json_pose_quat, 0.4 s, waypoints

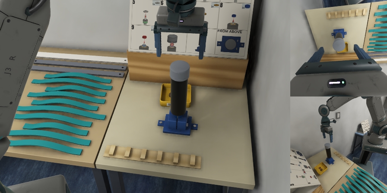R 377 -471 309, 0 -1 -100, 41 91 -1, 100. Base. Camera -243 -248 762, 72 -14 -68, -24 -97 -5
{"arm": {"position": [0.377, -0.471, 0.309], "rotation": [0.003, 0.209, 0.978, -0.006], "gripper": 0.100}, "base": [0.000, 0.000, 0.000]}

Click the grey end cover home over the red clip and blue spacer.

{"arm": {"position": [0.347, -0.457, 0.338], "rotation": [0.000, 0.209, 0.978, -0.002], "gripper": 0.110}}
